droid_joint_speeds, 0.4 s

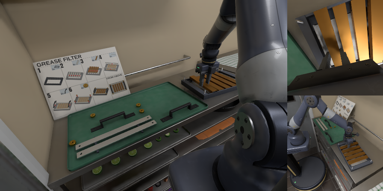R joints 20 50 74 2 54 -30, 561 -178 42, 5 1 -100, 16 -99 0, 31. Torso joints 532. Base. Camera -65 244 417, 85 -9 -52, -17 -98 -10

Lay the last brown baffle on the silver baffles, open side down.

[-0.03, 0.09, -0.10, -0.07, 0.11, 0.07, 0.83, 0.000, 0.000, 0.000, 0.000]
